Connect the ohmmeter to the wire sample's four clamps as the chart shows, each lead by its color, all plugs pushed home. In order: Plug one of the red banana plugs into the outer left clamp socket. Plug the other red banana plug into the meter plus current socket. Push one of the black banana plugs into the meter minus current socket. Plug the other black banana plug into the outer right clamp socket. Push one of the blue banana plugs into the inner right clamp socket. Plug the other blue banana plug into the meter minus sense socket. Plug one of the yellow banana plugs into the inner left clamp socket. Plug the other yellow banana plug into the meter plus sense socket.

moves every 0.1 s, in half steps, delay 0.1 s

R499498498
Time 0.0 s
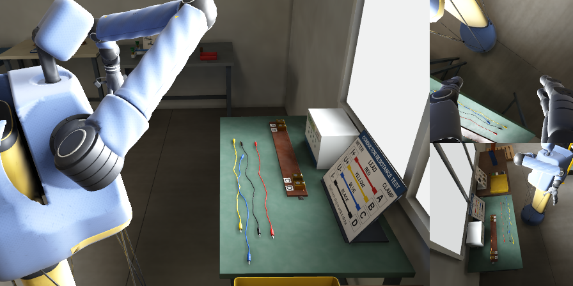C531 R393666594500600500450500587152t500408677i515590678m485590678e484557539

R499500498
Re503498503
Re505492505
R498496499e504488507
Re505492505
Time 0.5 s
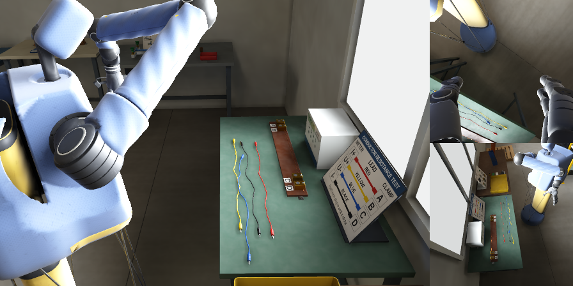C531 R393666594500600500450500587152t500408677i515590678m485590678e484556539

hold
hold
hold
hold
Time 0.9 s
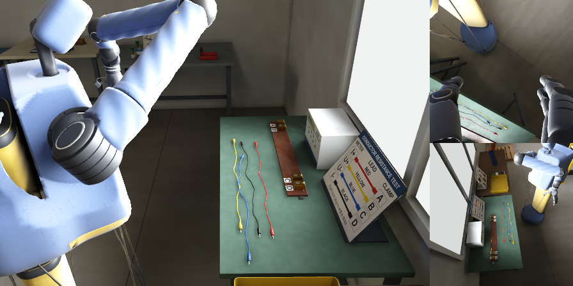C531 R393667594500600500450500587152t500408677i515590678m485590678e484555540

hold
hold
R499490498e504494501
R499478498e504480501
R497466497e504466501
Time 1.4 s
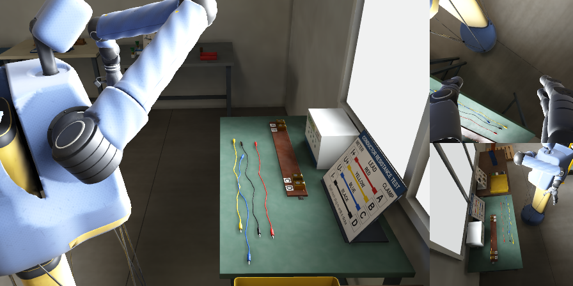C531 R393665594500600500450500587152t500408677i515590678m485590678e484554540

R497456497e502458499
R498444499e504452495
R498444499e504454495
R499450498e505458497
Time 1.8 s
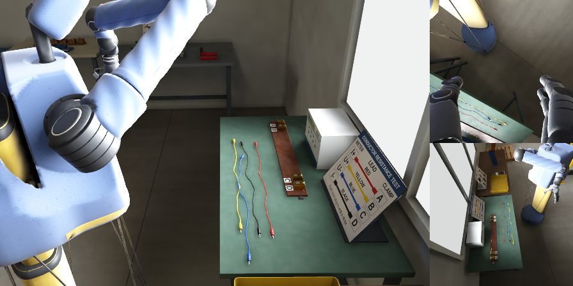C531 R393655594500600500450500587152t500408677i515590678m485590678e484546540

R499454498e504458499
R499454498e504456499
R499452498e502456499
R499456498e502458499
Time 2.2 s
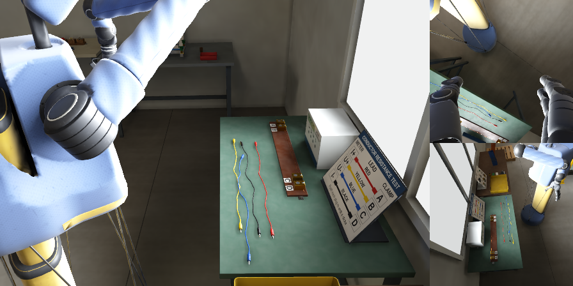C531 R393645594499600500450500587152t500408677i515590678m485590678e484536540

R499458498e504460499
R499456498e504458499
R499458498e504460501
R499470498e503468503
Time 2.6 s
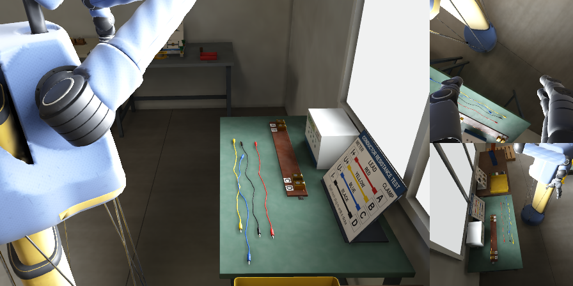C531 R393636594500600500450500587152t500408677i515590678m485590678e484527540

R497484497
hold
hold
hold
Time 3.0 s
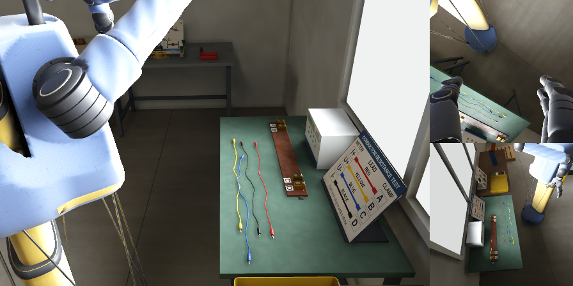C531 R393634594500600500450500587152t500408677i515590678m485590678e484522541

hold
hold
B501502500
R498498499 B502506499
B504510497
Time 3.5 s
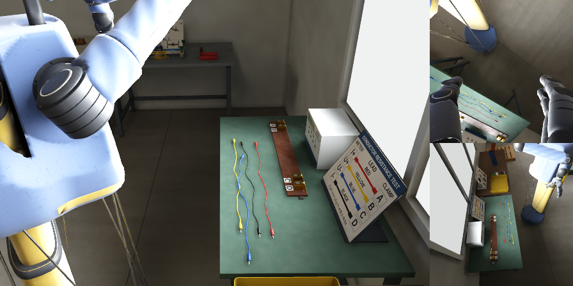C531 R393634594500600500450500587152t500408677i515590678m485590678e484522541

B507515496
B509521495
B511525494
B513530493
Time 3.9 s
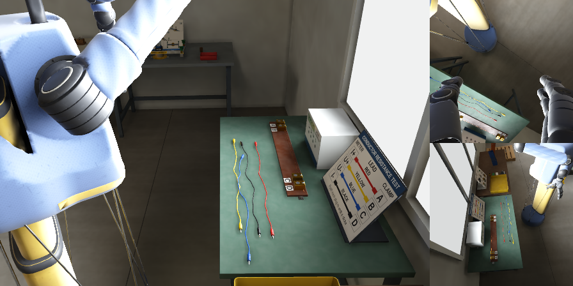C531 R394634600499600500451500587152t500408677i515590678m485590678e484522546

B515535492
B517539491
B519543490
B521546489
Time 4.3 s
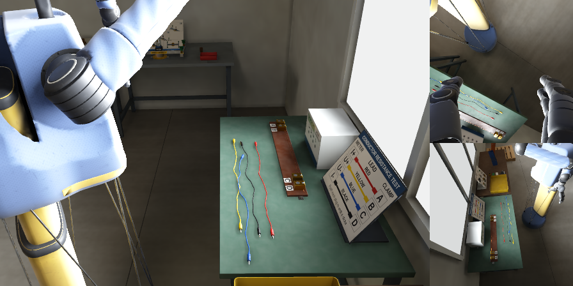C531 R395634615499600500453500588152t500408677i515590678m485590678e484522559

B523550489
B524553488
B525556487
B526559486
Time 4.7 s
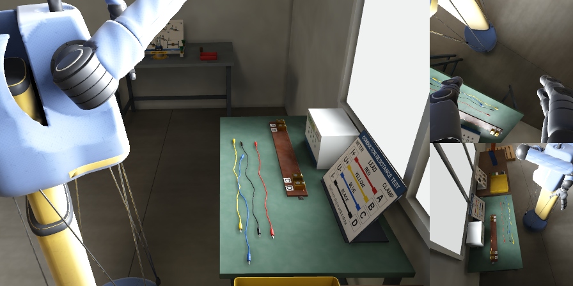C531 R398634637499600500456500590152t500408677i515590678m485590678e485522578

B527561486
B528563485
R498498499 B529564485
B529566485
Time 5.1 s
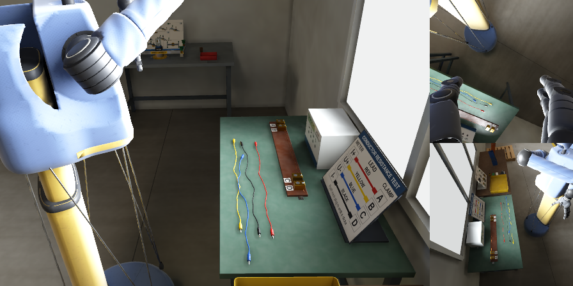C531 R402634664500600500460500592152t500408677i515590678m485590678e486522601

B530567485
B530567484
B530567484
B530567484
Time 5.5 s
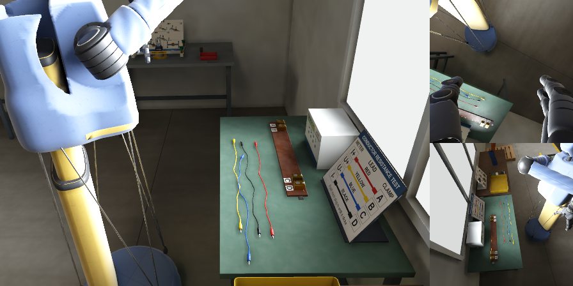C531 R408634694500600500464500593152t500408677i515590678m485590678e489522627

B530567485
B529566485
B529564485
B528563485
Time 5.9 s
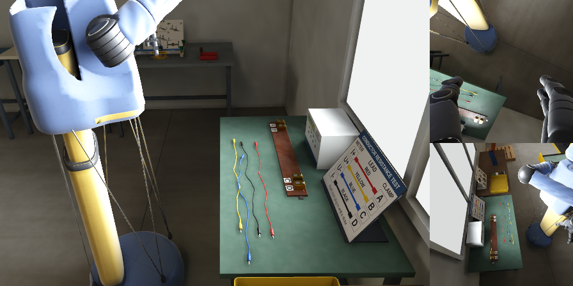C531 R415634723500600500469500595152t500408677i515590678m485590678e493522652

B527560486
B526558486
B525556487
B524553488
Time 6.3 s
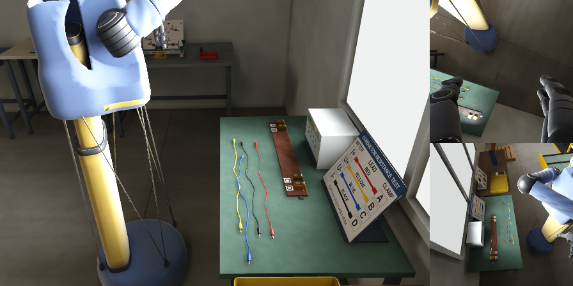C531 R422634749500600500473500596152t500408677i515590678m485590678e497522675

B523550489
B521547489
B518543490
B516538491
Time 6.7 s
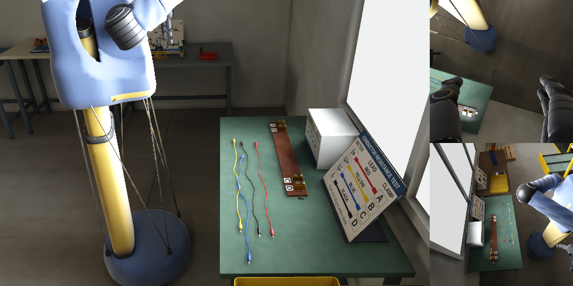C531 R430634771500600500476500597152t500408677i515590678m485590678e502522694

B515534492
B513529493
B511525494
B509520496
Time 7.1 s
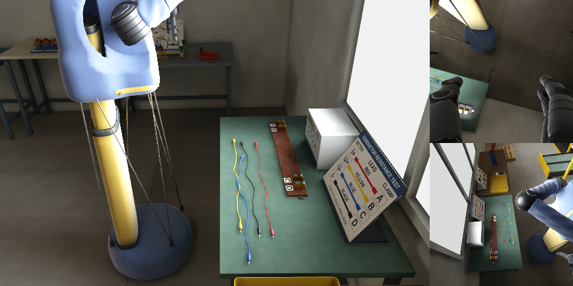C531 R435634785500600500478500598152t500408677i515590678m485590678e505522706

B507515497
B505510497
B502506498
hold
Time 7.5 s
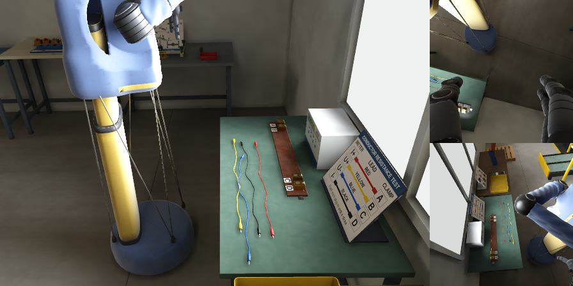C531 R438634792500600500480500598152t500408677i515590678m485590678e507522712

hold
hold
hold
hold
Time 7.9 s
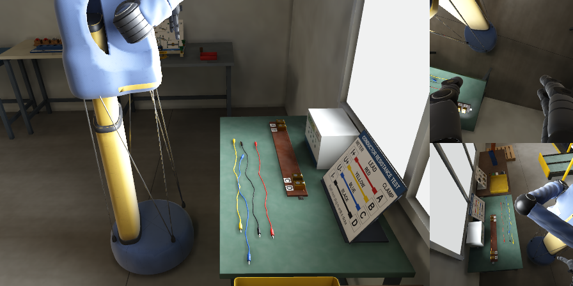C531 R437634792500600500480500598152t500408677i515590678m485590678e507522713

hold
hold
hold
hold
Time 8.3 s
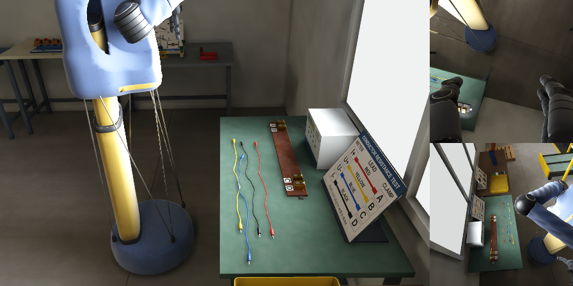C531 R438634792500600500480500598152t500408677i515590678m485590678e507522713

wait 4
R499500498t500501500i500499500m500499500
R506506487500496500500t500509500i500491500m500491500e502482484
R517516476500494500500t500512500i500488500m500488500e502468471
R530528461502490501500t500511499i500489499m500489499e520482460
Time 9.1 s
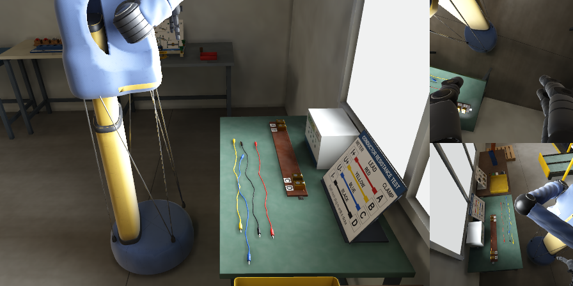C531 R438635791499600500479500598152t500411677i515587679m485587679e507521712

R542542447502484501500t500508499i500490499m500490499
R553550438502480501500t500506500i500489500m500489500
R558554433502480501500t500506500i500488500m500488500
R559556432502480501500t500506500i500488500m500488500
